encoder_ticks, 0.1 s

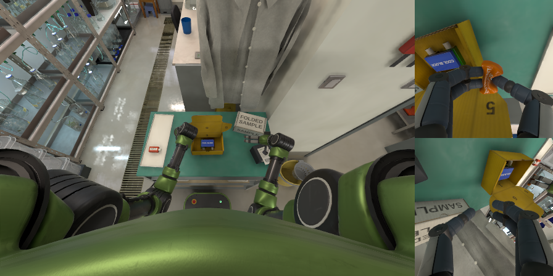R joints 24 -11 114 13 -74 -114, 478 -253 170, 40 65 -65, -34 76 55, 30, tips 0 -24 146, 12 23 147, -12 23 147. L joints -19 -1 101 -37 -87 -87, 507 132 113, 21 -13 -97, 34 94 -5, 12, tips 0 22 130, 12 -7 132, -12 -6 132. Torso joints 806. Base. Head 0 63. Camera 95 0 931, 45 0 -89, 0 -100 0
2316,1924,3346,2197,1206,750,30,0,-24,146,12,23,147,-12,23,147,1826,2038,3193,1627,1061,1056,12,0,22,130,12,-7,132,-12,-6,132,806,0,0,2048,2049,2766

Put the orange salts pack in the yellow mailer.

2316,1924,3347,2198,1206,749,30,0,-24,145,12,23,147,-12,23,147,1726,2078,3149,1618,958,1233,0,0,19,129,12,-4,130,-12,-4,131,806,0,0,2048,2050,2766
